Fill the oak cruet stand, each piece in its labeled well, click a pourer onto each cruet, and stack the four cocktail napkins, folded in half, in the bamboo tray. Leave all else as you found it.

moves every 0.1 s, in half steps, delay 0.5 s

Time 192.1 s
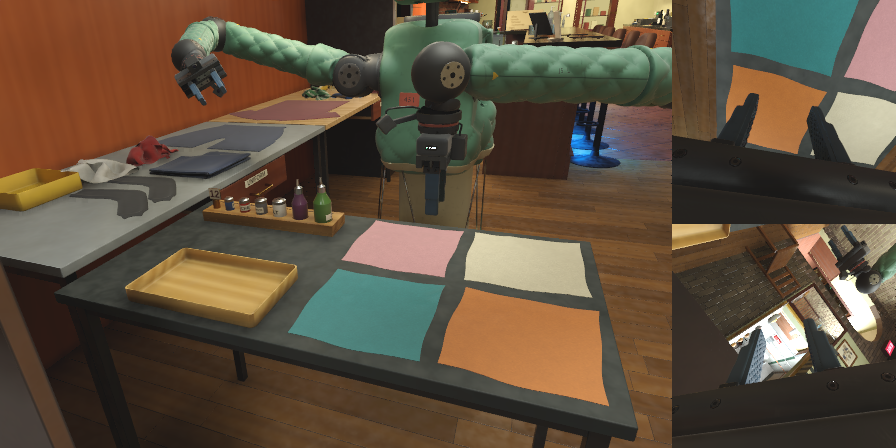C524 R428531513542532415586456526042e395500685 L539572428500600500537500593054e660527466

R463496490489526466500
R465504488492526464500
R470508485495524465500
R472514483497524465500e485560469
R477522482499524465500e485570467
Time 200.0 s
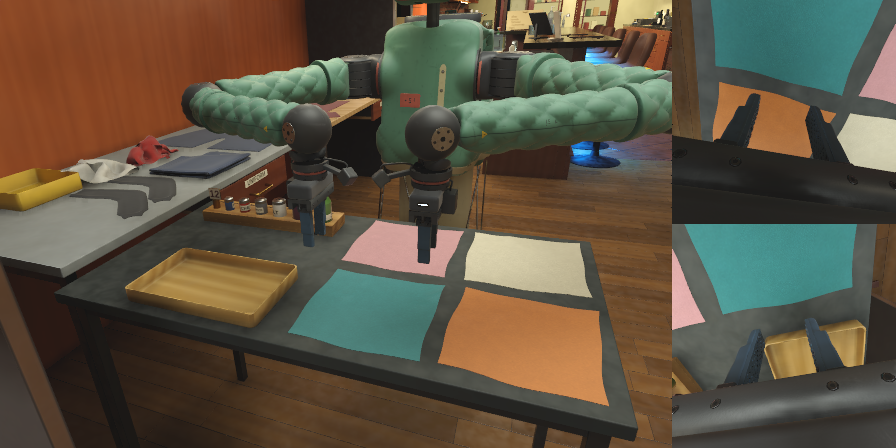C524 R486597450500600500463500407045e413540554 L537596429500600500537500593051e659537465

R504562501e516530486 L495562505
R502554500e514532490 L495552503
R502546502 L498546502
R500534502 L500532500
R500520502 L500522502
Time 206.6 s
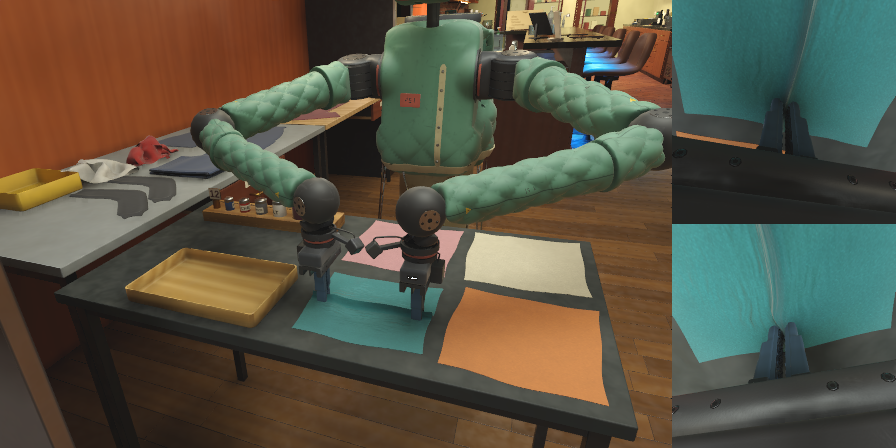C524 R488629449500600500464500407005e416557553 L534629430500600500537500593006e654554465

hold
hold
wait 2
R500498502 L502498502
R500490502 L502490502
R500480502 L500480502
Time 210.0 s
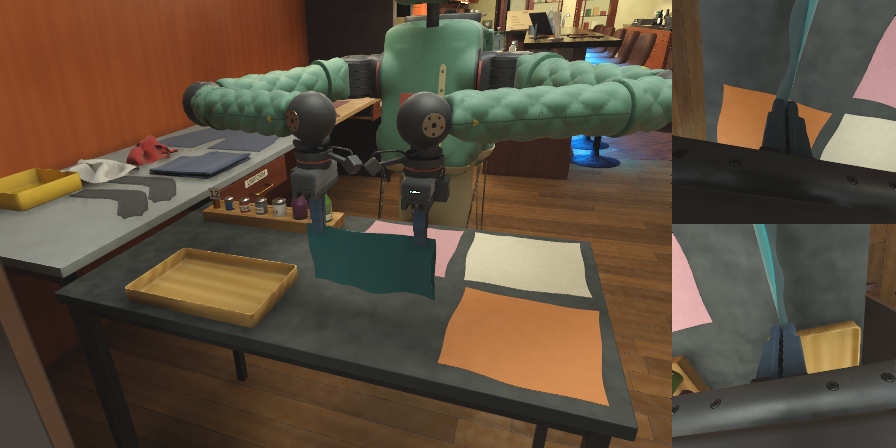C524 R488589449500600500464500407002e415539553 L534590430500600500537500593002e656536465

R455488501495502503500 L455486501493500503500
R443484501493500503500 L445486501491500503500
R437486500491500503500 L437484502491498503500e436494492
R433488501491500503500 L433488503491498503500
R431490503491500505500e480502525 L433490503491500505500
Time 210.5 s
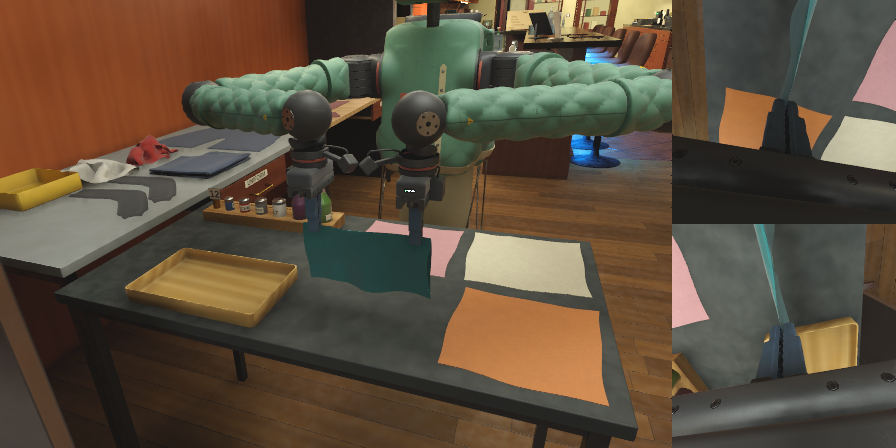C524 R485589449500600499464499407002e414539554 L531589430500600499537501593002e654536464

R433492503491500505500e479500527 L433494503491500505500
R433496503491500505500e479504529 L433496503489500504500
R432500505491500505500e479510529 L432500505489500502500
R435498504491500505500e481508527 L435496504491500505500
R435496504489500504500e481508527 L435496504491500505500
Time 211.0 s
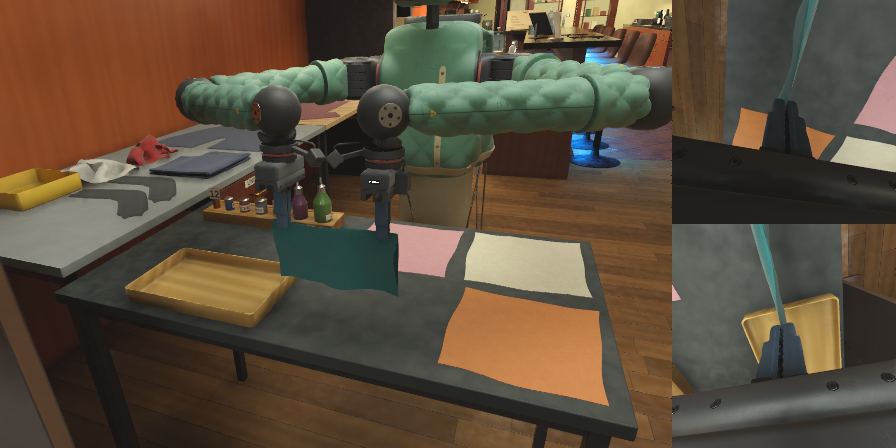C524 R469586449497600493463492407002e408538561 L515586430497600492536508593002e642534463

R435496504489500504500e481508527 L435498504491500505500
R432496505491500503500 L434496506489500504500
R434496506491500503500 L435496504489500504500
R435496504491502505500 L435496504491500505500
R435496504491500505500 L435498504491500503500
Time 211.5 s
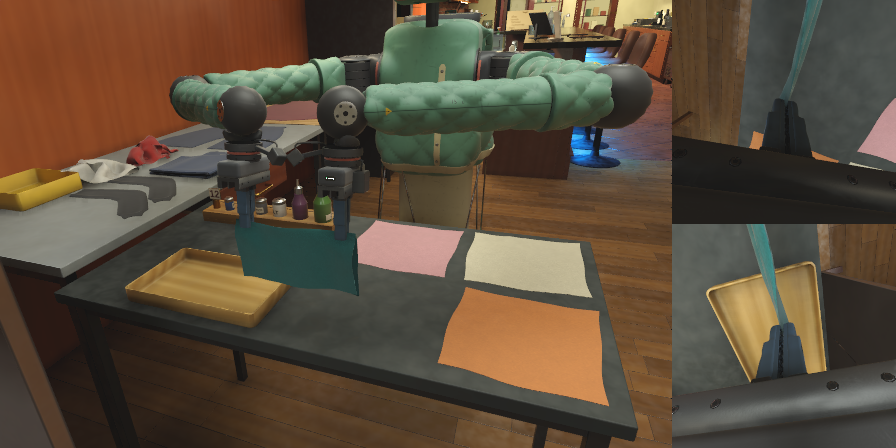C524 R451586450494599485464483408002e401537572 L497586431494599484536517592002e627532462

R435494504491500505500 L435496504489500504500
R433494503489500504500e488504524 L433496503489500504500
R433494503489500504500 L433496503491500505500e423508516
R433494503491500505500 L434496506491500503500e426506519
R434496506491500505500e493514517 L435494504489500504500e422504520
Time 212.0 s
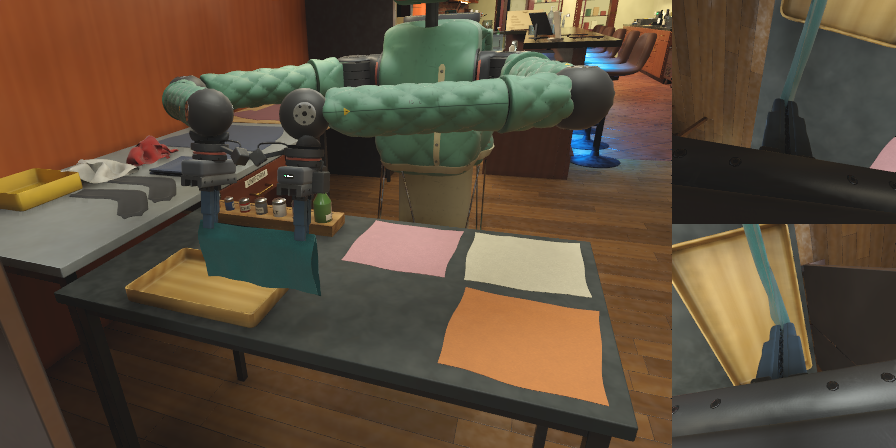C524 R435586451491597478464476410002e395538582 L481586432491597477535525590002e611532463

R436498506491500505500 L437498504489500504500e424506522
R434498506489500502500 L434498506491500505500
R435494502489500502500 L435494504491500505500
R443504503491500505500 L445504503491500503500
R459516504493500505500e500514500 L459516504491500503500
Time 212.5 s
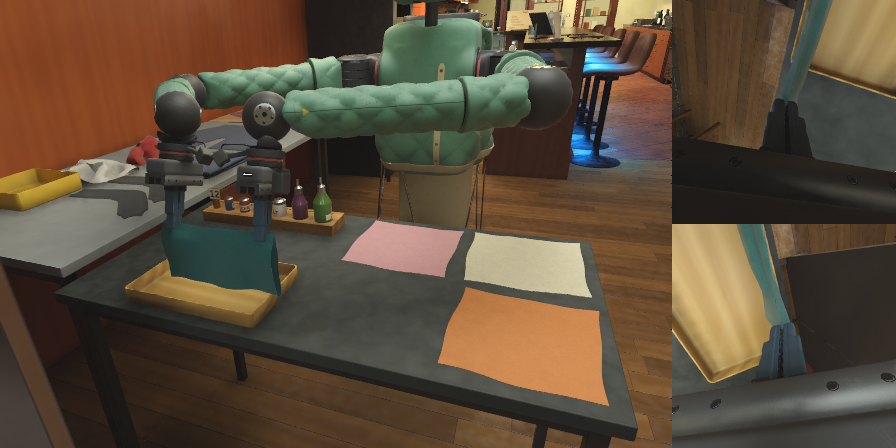C524 R414586452487594469465467412002e391537591 L461586433488594469534533588002e595532467

R475528502e501514496 L475528502
R491534503 L492534501
R500534502 L502536500
R502518500 L502518500
R504508503 L503510505
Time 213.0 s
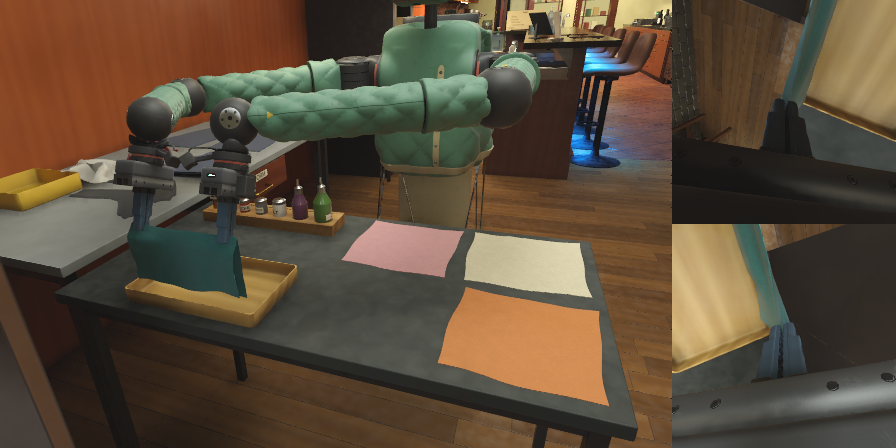C524 R398587453485591462467459415002e388540599 L444587434486591462533541585002e579532472

hold
hold
hold
hold
hold
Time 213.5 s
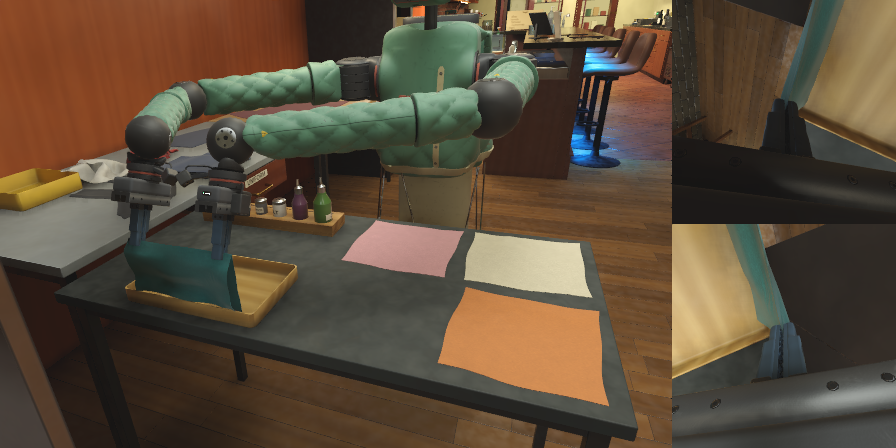C524 R395595453484591461467458416002e388543601 L441596434485591460533542584002e576537473

R504496501 L504496501
R504496499 L506496499
hold
L504498501
Le483504507
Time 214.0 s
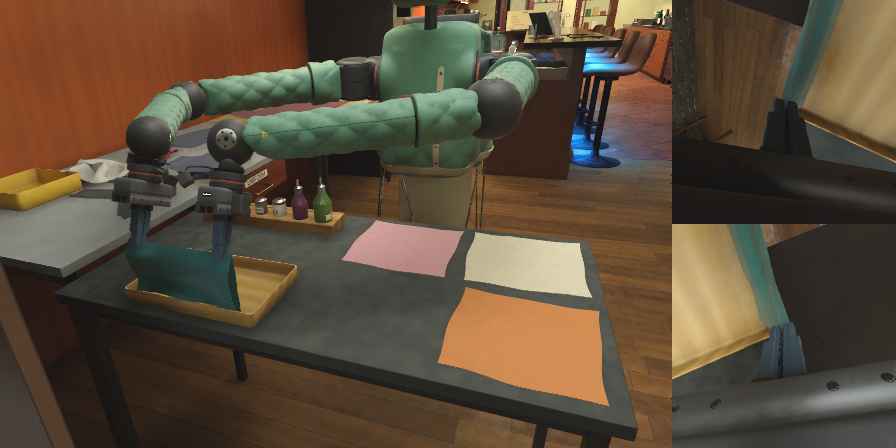C524 R395596453484591461467458416002e388543601 L441596434485591460533542584002e576537473

hold
hold
R504498503
hold
hold
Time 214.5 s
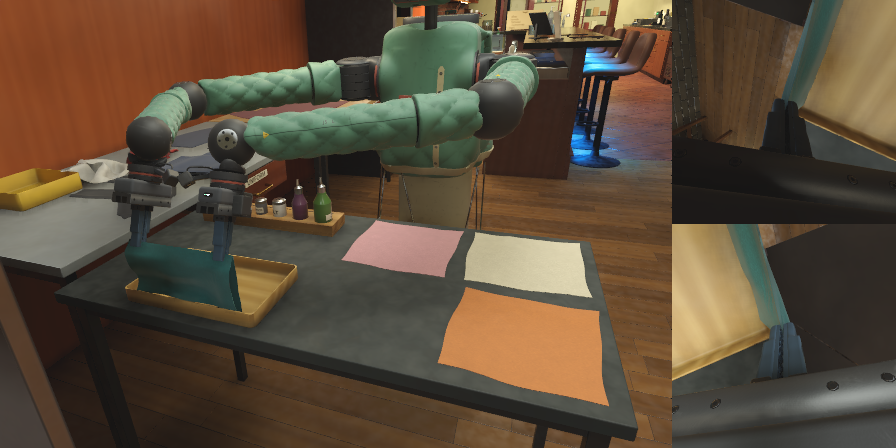C524 R396596453484591461467458416002e388543600 L442596434485591460533542584002e576537473

hold
hold
hold
hold
hold
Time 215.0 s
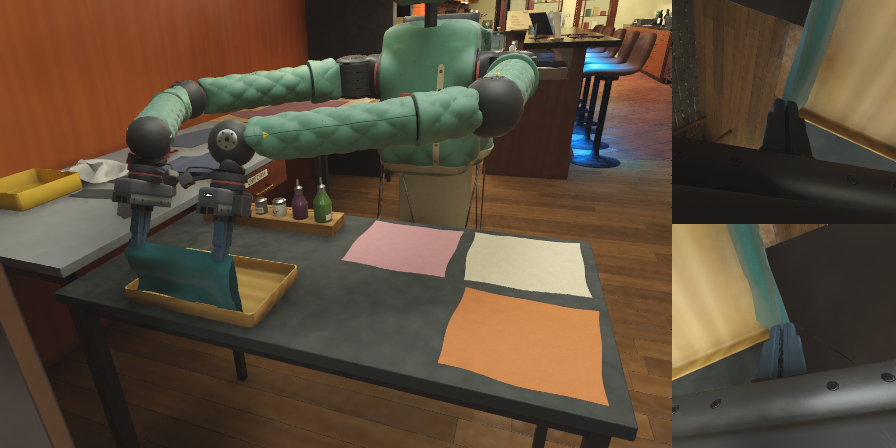C524 R396596453484591461467458416002e388542600 L442596434485591460533542584002e576536473

hold
hold
R503498505 L503498505
R505502507498500500500 L505502509498502502500
R504506511496500501500 L506506511
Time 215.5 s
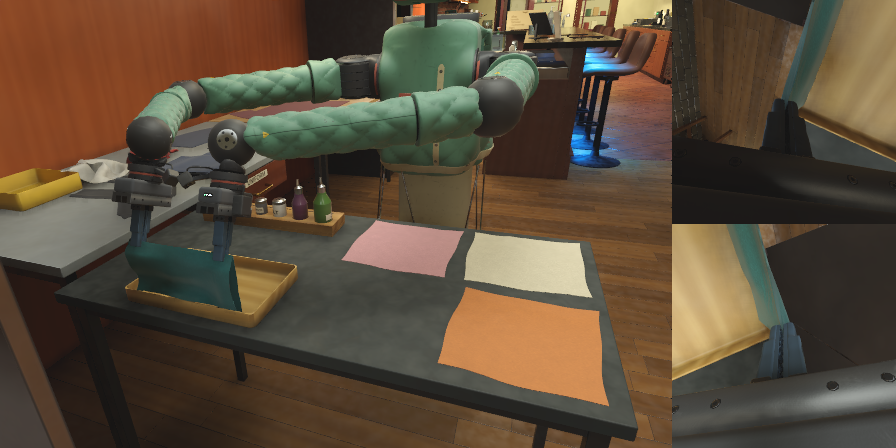C524 R396596453484591461467458416002e388542600 L442596434485591460533542584002e576536473

R506510513496500501500 L508508515496500501500
R510512516496500501500 L507512519493500503500
R509514520493500503500 L509514520493500503500
R509514522493500503500 L511516520493500503500
R511514522493500503500 L511514522493500503500
R513514522494500501500 L511514522
R511512522493500503500 L510514524496500501500
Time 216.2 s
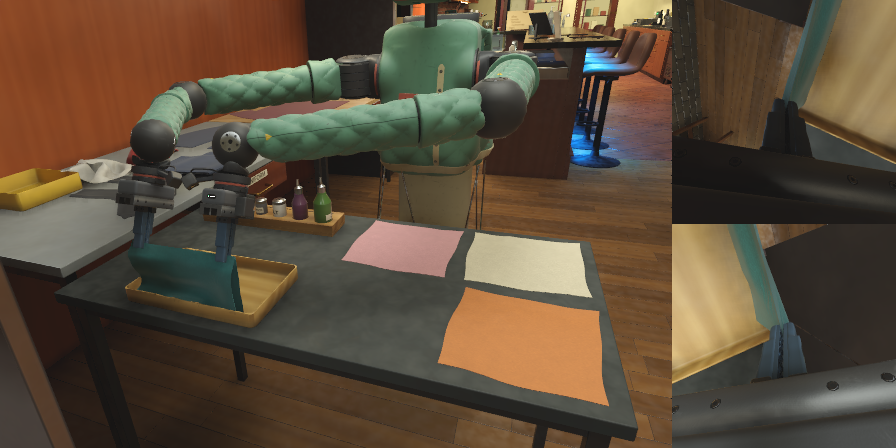C524 R396598454484590459467456417002e387543603 L442598436484590459533544583002e578537473

R511512522493500503500 L510514524493500503500
R511512522493500503500 L510512524493500503500
R510512524494500501500 L511512522493500503500
R511512522496500501500 L511512522494500501500
R511514522496500501500 L511514522496500501500
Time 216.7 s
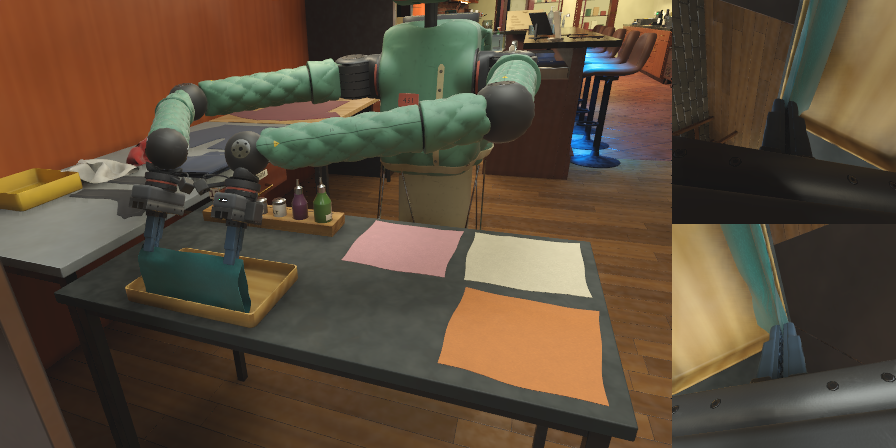C524 R398602460482587454468451419002e386546610 L445602441482587454532549581002e581539471

R511514522493500503500 L511514522496500501500
R510514524 L511514522495500503500e498512502
R511514522496500501500 L511514522493500503500
R511514522496500501500 L511514522
R509514522493500503500 L511516522496500501500
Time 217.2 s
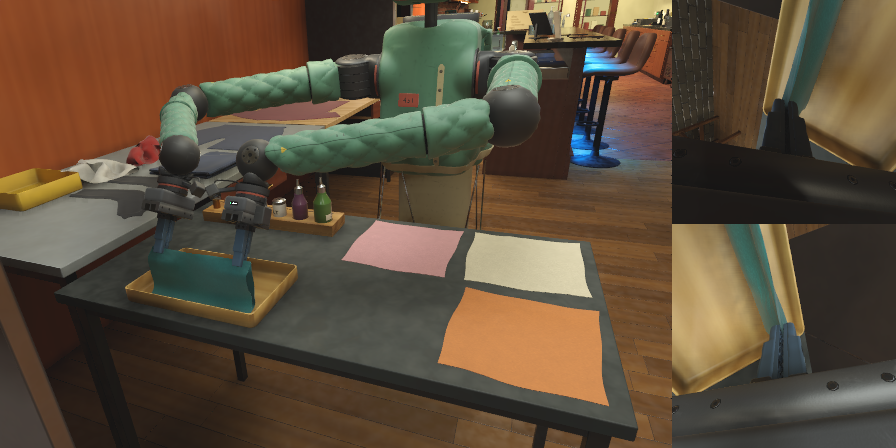C524 R401606465480584450469446422002e384548616 L447607447480584449531554578002e583541470

R511516522 L511516522496500501500
R511516520496500501500 L511516522496500501500
R511514520496500501500 L509516522496500501500
R509516522496500501500 L509518522496500501500
R509518522496500501500 L509518520496500501500
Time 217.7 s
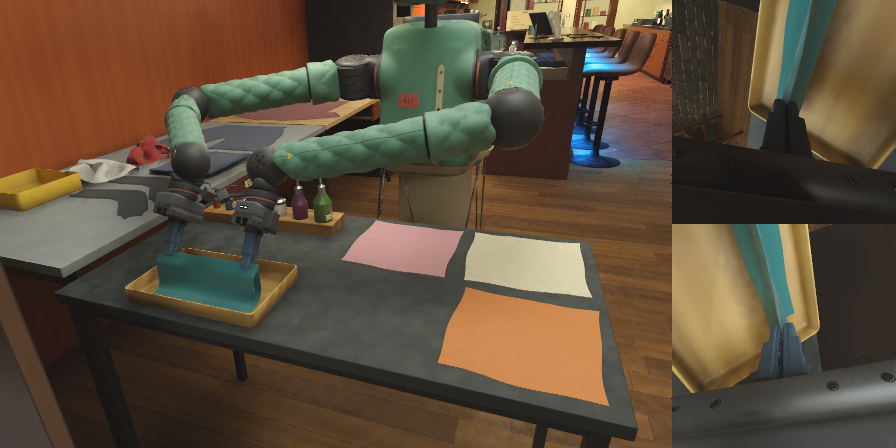C524 R403611470479582446469442424002e383550622 L449611452478581446530558576002e585542470

R509518520 L509518520496500501500
R509518518498500502500 L509518518
R509518520498500502500e502506500 L509518518498500502500
R509516518498500502500 L509516518498500502500
R508512515 L509512518498500502500
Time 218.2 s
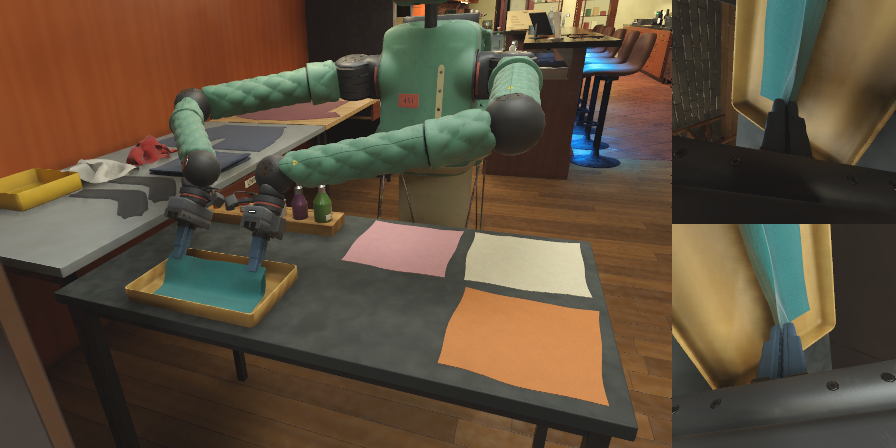C524 R405616476477579443470439427002e383552628 L451616458477579443529561573002e586545470

R506510511 L506510511
R505504509498500500500 L505504507
R503500505 L503500505
hold
hold
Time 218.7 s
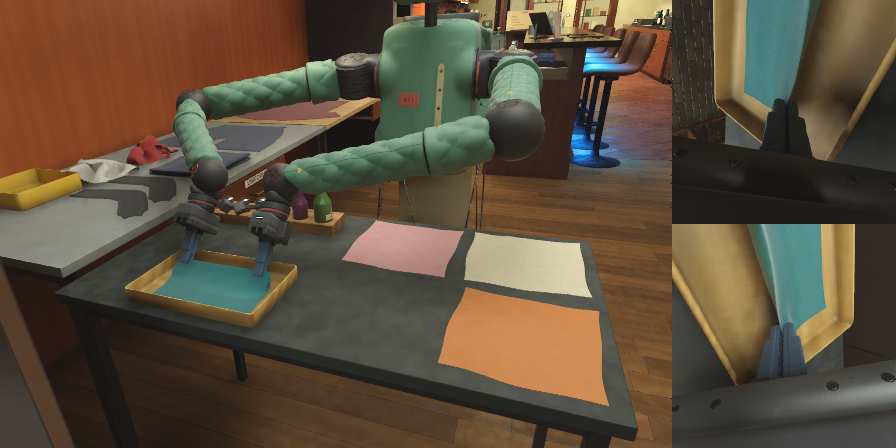C524 R407622481477577441471437428002e383553632 L453622462476577441529564571002e586548470

hold
R502496500500500502515 L502496500500500500515
hold
hold
hold
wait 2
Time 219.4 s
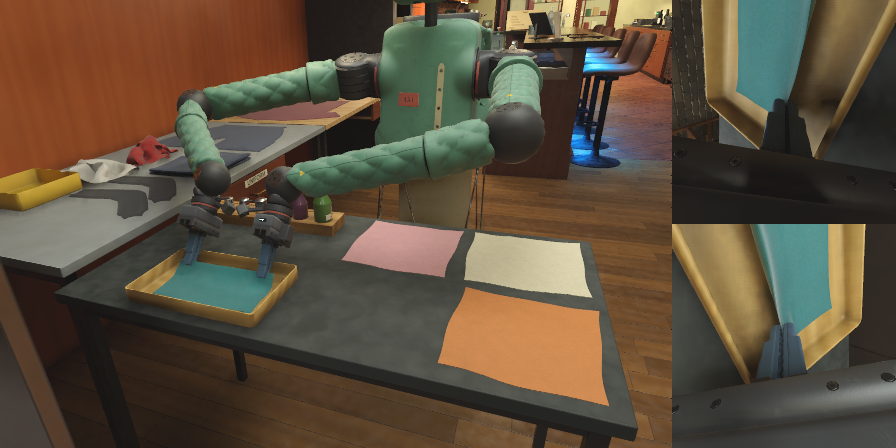C524 R407624482477577440471436429002e383554633 L454624464476577441529564571002e586549470

hold
hold
hold
hold
R504496503
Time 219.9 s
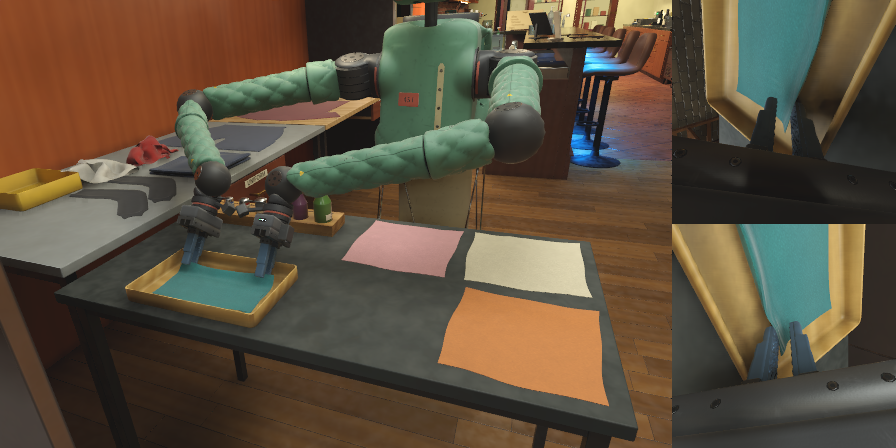C524 R407624482476577440472436429017e383554633 L454624464476577441529564571017e586549470

R505492505 L503492505
R505486509 L507486509
R506480513 L508480515
R509474518 L509476518498500502500
R511470522 L509472520e494490501
R509468522502500500503 L511468520502500500503e494488501
R509464518508500499500 L509464520509500497500e494488501
R508462511513500496507 L506464511513500494507e494488501
R505462507517500493500 L505464509517500493500
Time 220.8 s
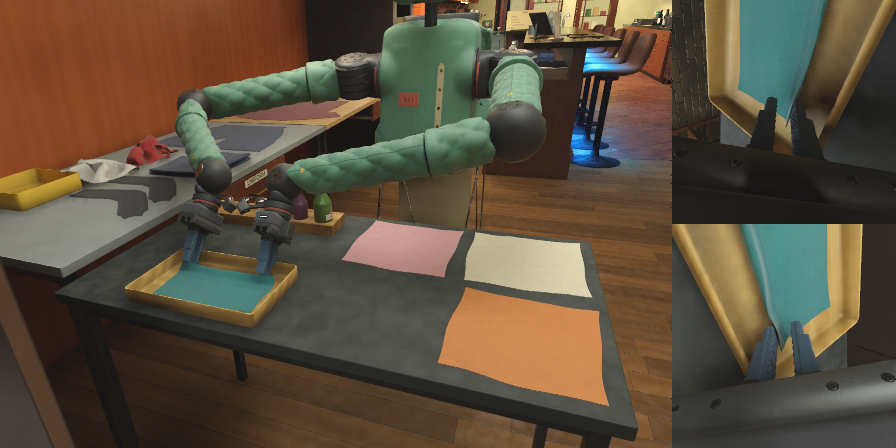C524 R408622484476577440472436429017e383553634 L454622466476577441529564571017e587548470

R503462505522500491504e501484470 L503460507521500493504
R503458505522500491500e501480466 L503460505522500491500
R505460505521500493504e502482464 L503460505522500491504
R505460507522500491500 L503460507522500491500
R503458505522500491504 L503458505521500493504
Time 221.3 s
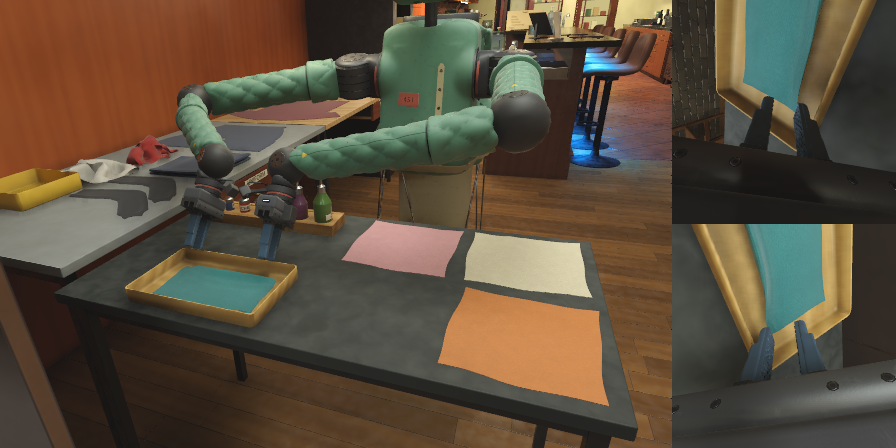C524 R410614488477580444471439426024e382550637 L456614470477580444530561574024e588543469

R503456505522500491500 L505458505522500491500
R505460505521500493503 L505460505522500491503
R503464505519500493500 L503464505519500493500
R503470505517500495500 L503470505515500494500
R504476503513500496500 L503478505511500496500
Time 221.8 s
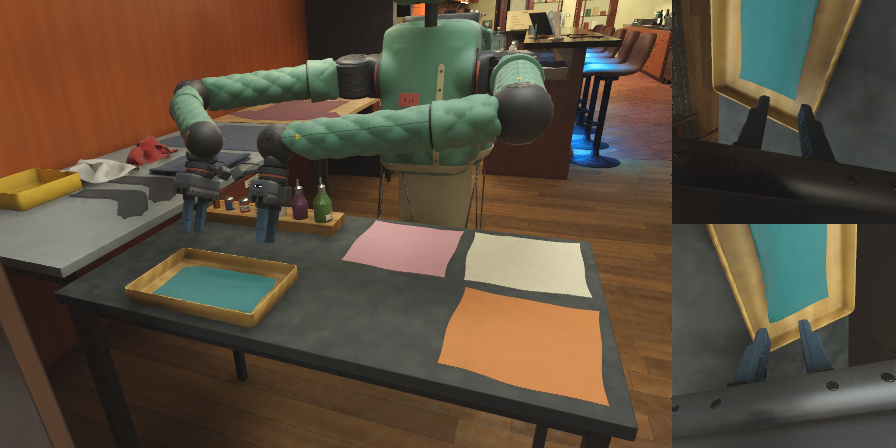C524 R411605490484590460467457416032e382545632 L456605471484590460534543584032e589539469

R504482503507500497500 L503484505507500497500
hold
hold
hold
R512498504502502500500 L512498502502500500500
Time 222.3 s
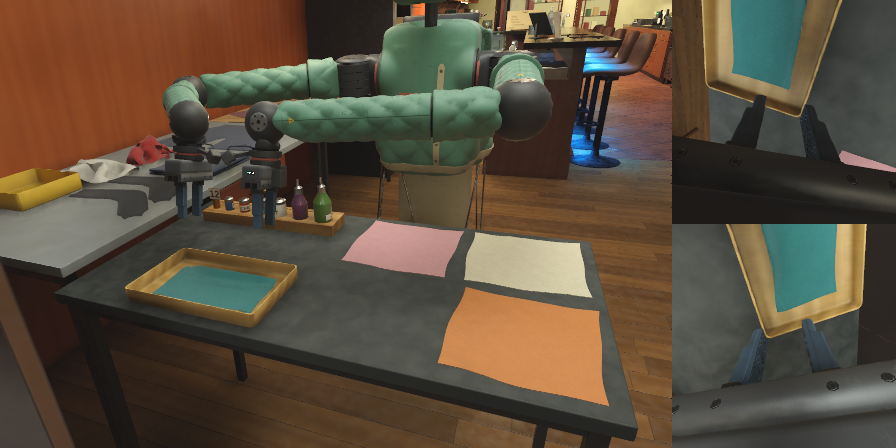C524 R411596490491597477465476410039e383542625 L457596472491597477536525590039e588538469

R525498506502502500503 L525496506502500500503
R541496511502500500500 L541496509502500500500
R552496514502500500500 L552496514502500500500e532504489
R566496517504500499500e504502476 L564498516504500499500
R574496520504500499500e504500474 L572496520
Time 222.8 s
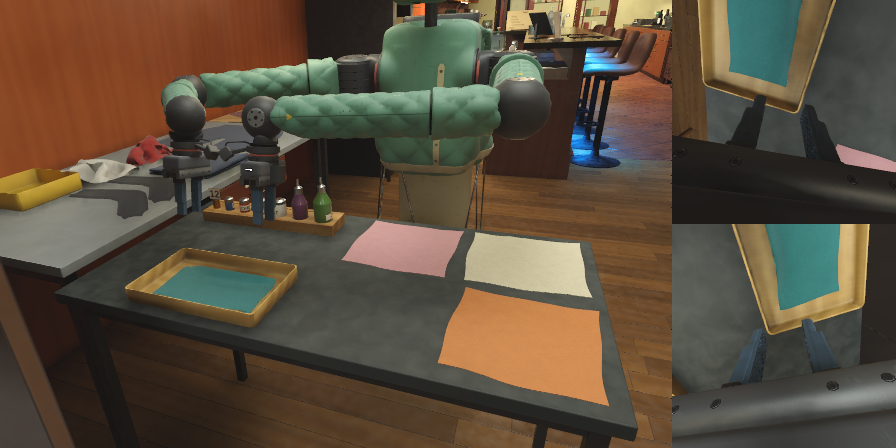C524 R411594491492598480464479409039e383541624 L457594472492598480536521591039e587537469

R578496521504500499500e504502474 L576498518504500499500
R578500521504502499500e504508472 L580500521505500497500
R578498521505502497500e505502470 L578498521505502497500
R576498520505500497503e508502465 L576498520504502499503
R578496521504500499500 L578498521506500499500
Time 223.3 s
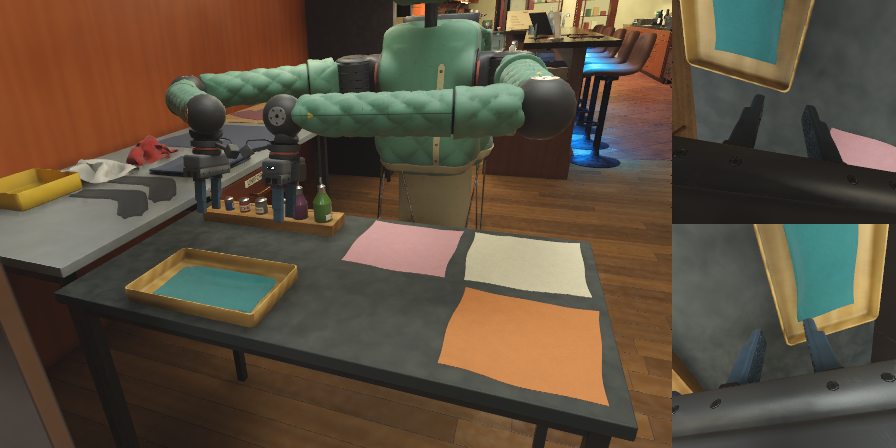C524 R424594494493598483463482409042e383541622 L470594475493598483537519591042e597537466

R578496521504500499500 L578496521507500497500
R577498522505502497500 L578498521
R577498522505502497500 L576498520504500499500
R578498521504500499500 L576498518504500499500e559504501
R580498521504500499500 L578496519505502497500
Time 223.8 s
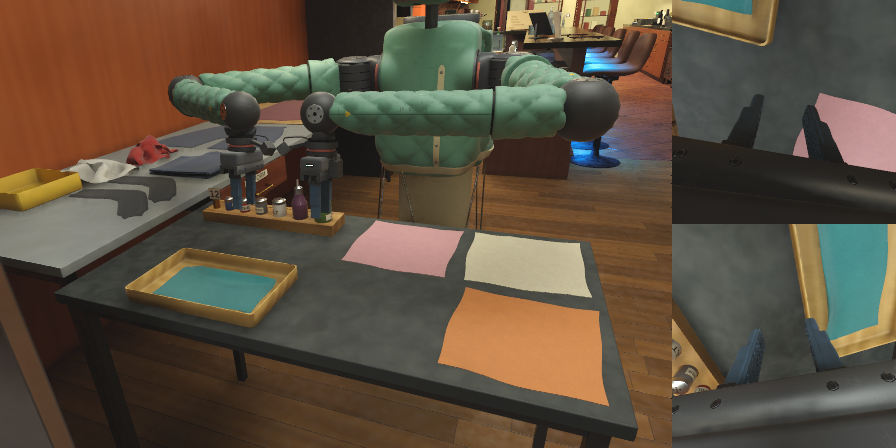C524 R444594499494599487462485408045e384540616 L490594480494599486538515591045e615538463

R576498520504502499500 L576496520505502497500
R578498521504500499503 L576498520504500499503
R578498521505500497500e518504448 L576498520504500499500
R578498521505500497500e521504447 L578498521505500497500
R576498520504502499500e523504443 L576498520505500497500
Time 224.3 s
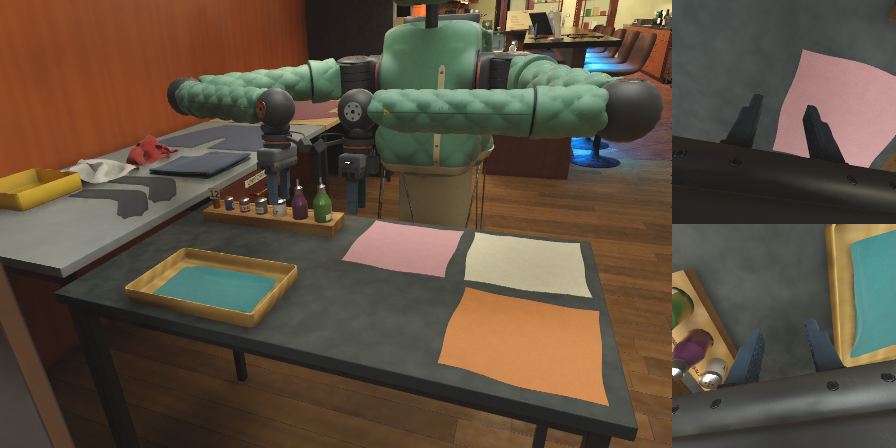C524 R464594504495599490461489408045e386541607 L510594485495599490538511592045e633539462

R577498522506502499500e524508441 L578500521506502499500
R577498522e526508441 L578498521506502499500
R576498520504500499500e525508443 L576498518
R578498521505500497500e530506440 L578498521505500497500
R576498520505500497503 L576500520505500497503
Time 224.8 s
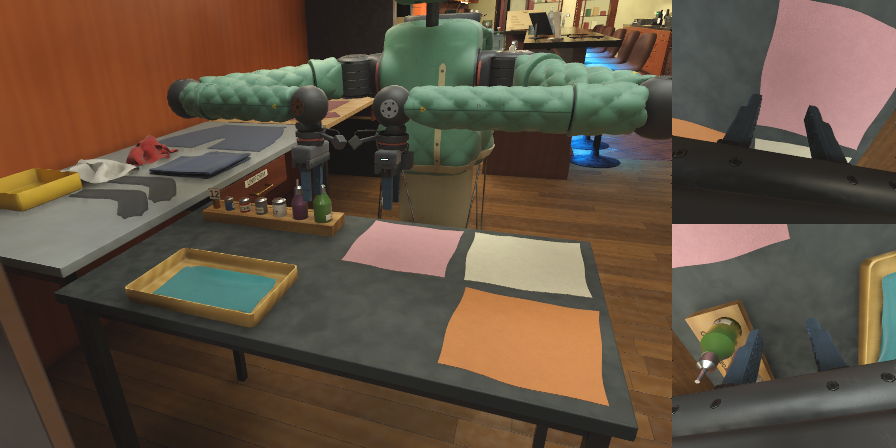C524 R484594508497600494460493408048e390542595 L530594490498600494539507592048e652539464

R568506517504500499500 L566506517504500499500
R556518515504500499500 L556518515504500499500
R539536512 L539536512
R523550510 L523550508e521522509
R511564506 L510564504
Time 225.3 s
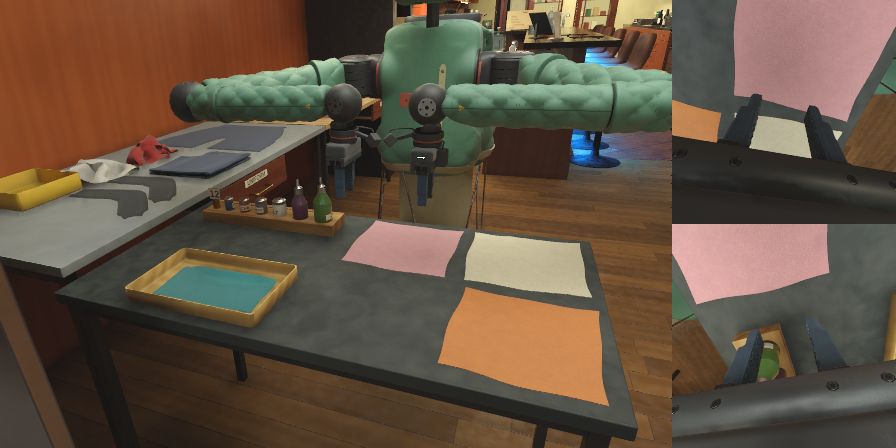C524 R504595514499600498460498409048e396542580 L550595494499600498540502592048e671540468

R503572505 L501572504
R499574504 L497574504
R497574504e503542507 L500574502
R498566502e503534505 L500564502
R500556502e504528503 L500554502
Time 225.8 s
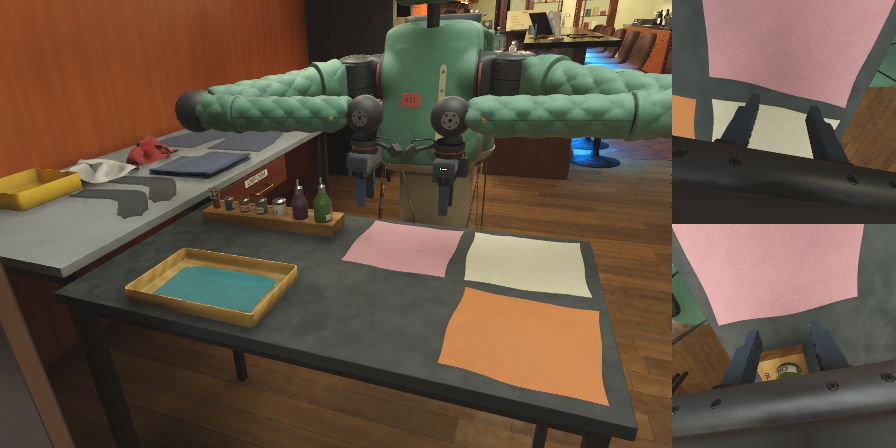C524 R515604516499600501459500409051e402547570 L561604497499600500540500592051e684544473

R500542502 L500542502
R500528502 L500528502
R500512502 L501514504
hold
hold
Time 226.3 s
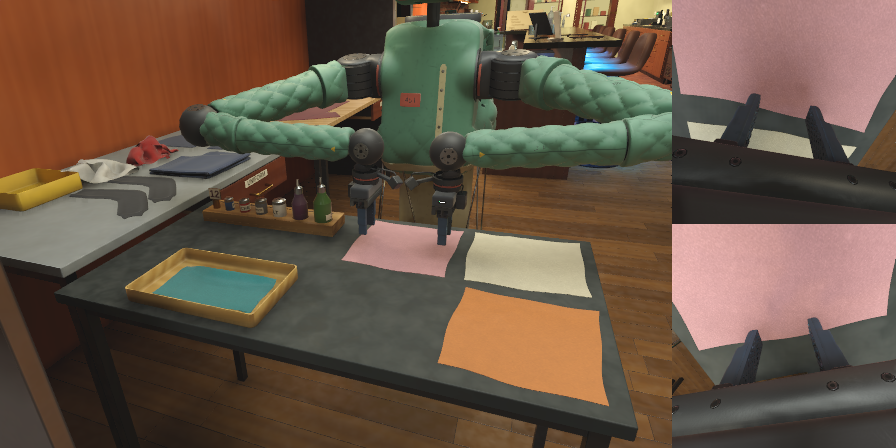C524 R515623516499600501460500409051e403558571 L561623497500600500540500592051e684553474

hold
hold
hold
R500498502 L498498502
R497498504 L496498501
hold
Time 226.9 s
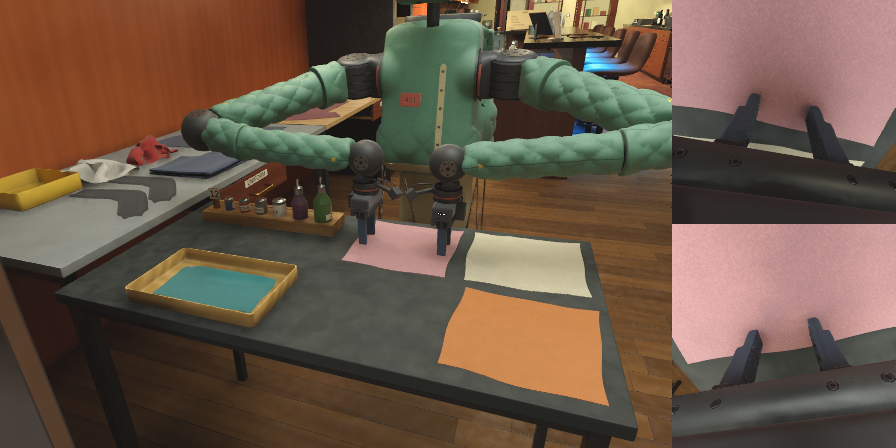C524 R515628517499600501460500409051e403561571 L561628497499600500540500592051e684557475

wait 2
R500500500
R500502500 L500500502
R500502502 L500502502
R502502502 L500504502
R502502502 L500502502
R500504502500502500497 L500504502500500500497
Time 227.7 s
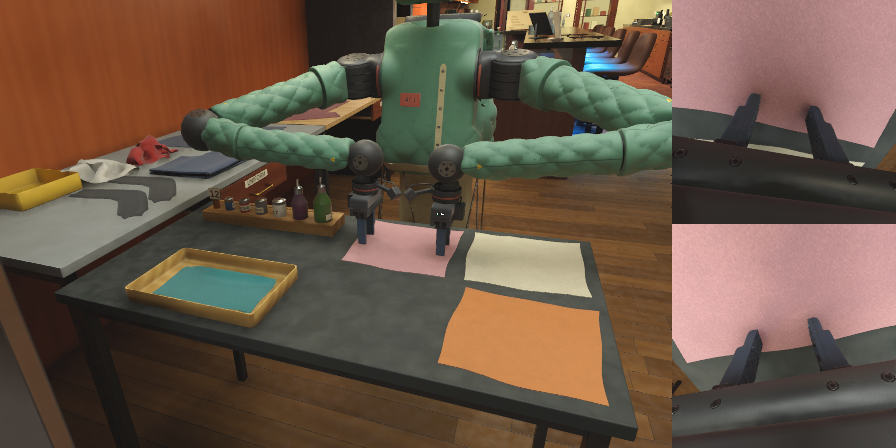C524 R515628517499600501460500409051e403561572 L561628497500600500540500592051e683557474

R500504502500502500509
hold
R500504502500500500495 L500502502500500500496
hold
R500502502
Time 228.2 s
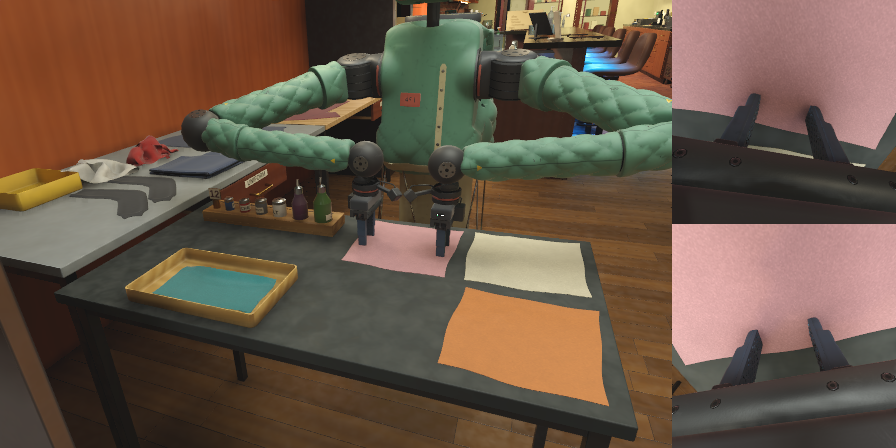C524 R515629517499600500460500409051e403561572 L561629497499600500540500592051e683558474

hold
R500502502500500500494 L500502502500500500494
hold
hold
hold
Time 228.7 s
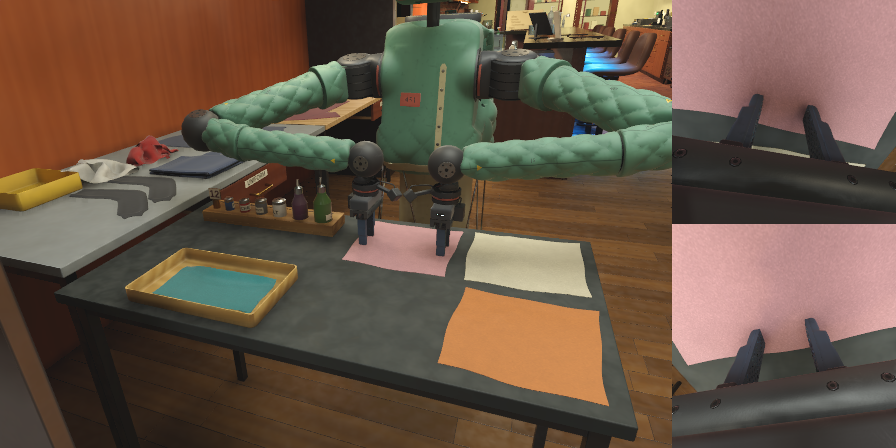C524 R515629517499600500459500409045e403562572 L561629497500600500540500592045e683558474

R500504502500500500494 L500502502500500500494
hold
R500502502
hold
R500502502500500500495 L500502502500500500495
hold
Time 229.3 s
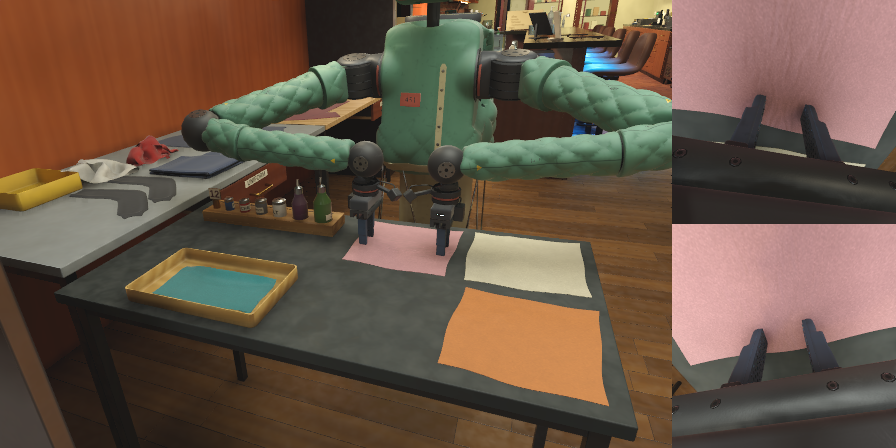C524 R515629516499600500459500409040e403562572 L561629497500600500540500592040e683558474

hold
R499504504
R499504504500500500494 L502502502500500500494
hold
R500502502
hold
R500502502500500500495 L500502502500500500495
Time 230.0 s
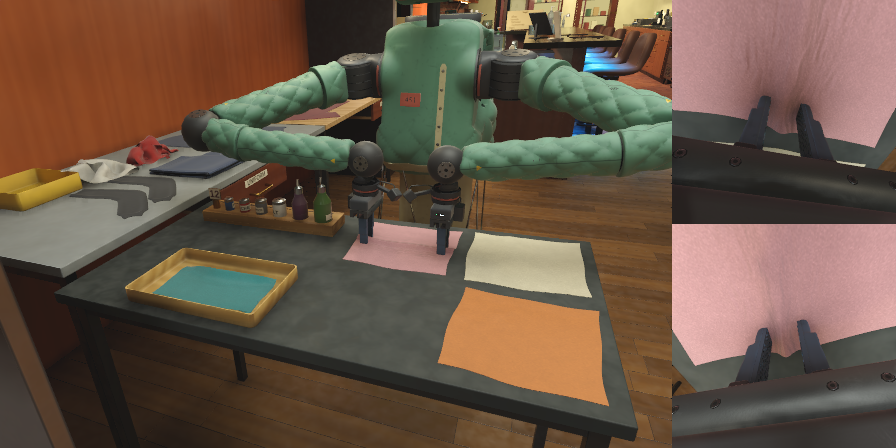C524 R515629516499600500459500409030e403562572 L561629497500600500540500592030e683558474

R500504502
hold
R500502502
R500502502500500500494 L500502502502500500494
hold
hold
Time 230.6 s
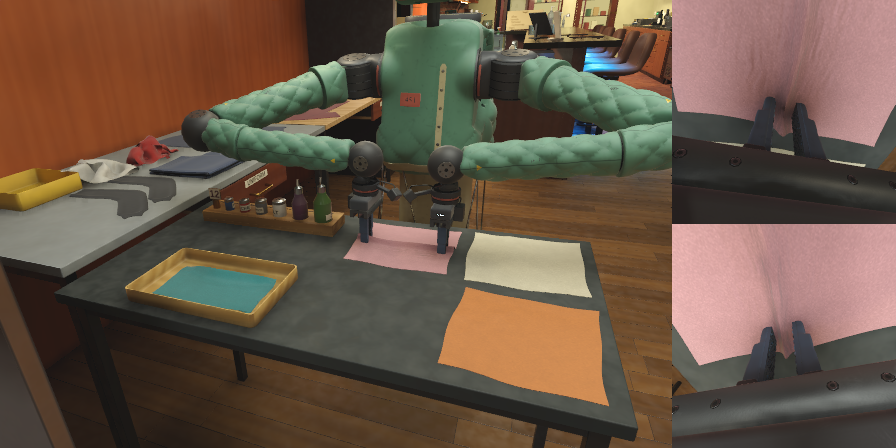C524 R515629517499600500459500409020e403562572 L561629497500600500540500592020e683558474

hold
R500504502500500500496 L502504502500500500496
hold
R500502502500500500497 L501502504
hold
R500504502500500500497 L502502502500500500497
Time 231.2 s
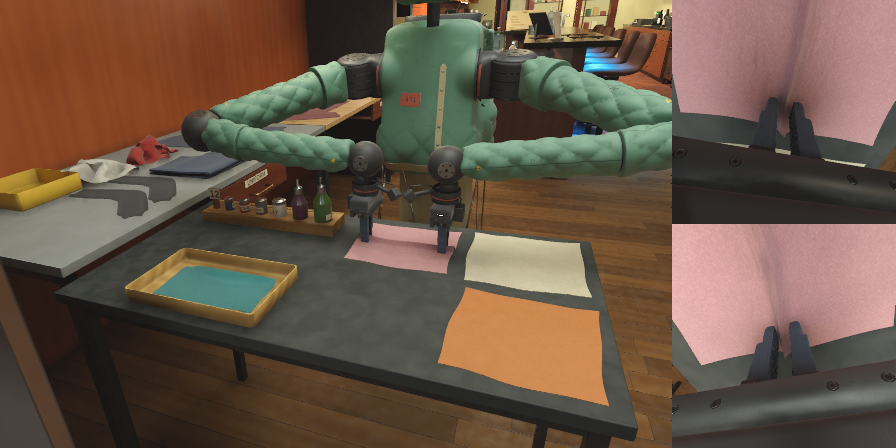C524 R515629517499600500459500409014e403562572 L561629497500600500540500592014e683558474

hold
R500502502500500500505
L502504502
R500502502500500500495 L502504502500500500495
hold
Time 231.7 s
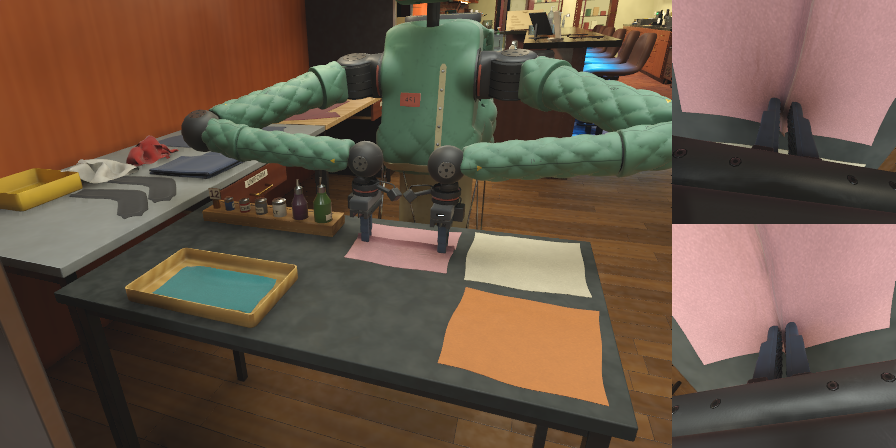C524 R515629517499600500459500409006e403562572 L561629497500600500540500592011e683558474

L500502502
R500504502
hold
hold
R500502502
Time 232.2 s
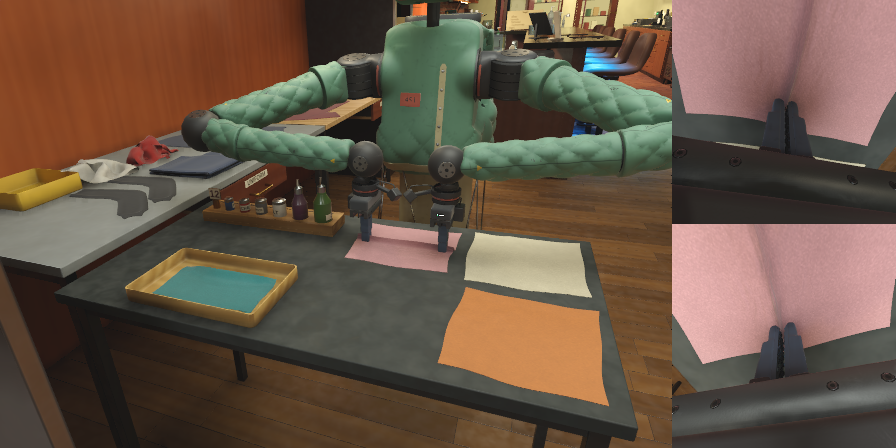C524 R515629517499600500459500409004e403562572 L561629497500600500540500592002e683558474

L502504502
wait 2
R500496502 L500498502
R500490502 L500490502
R500480502 L502480502
R502470502 L502470502
R502460502 L500460502
R499456504 L499456504
R500452502 L500452502
